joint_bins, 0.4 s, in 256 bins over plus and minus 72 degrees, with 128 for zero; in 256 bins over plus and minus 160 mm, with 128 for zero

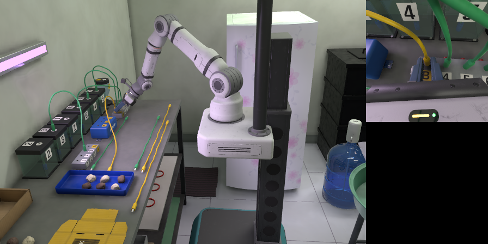R joints 34 52 101 108 36 -145, 679 -263 849, 75 17 -63, 21 -98 -1, 15. Torso joints 517. Base. Camera 7 1367 1518, 17 -90 -41, -99 -16 -5

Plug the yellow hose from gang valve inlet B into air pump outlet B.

129 127 129 127 128 128 50 128 128 128 128
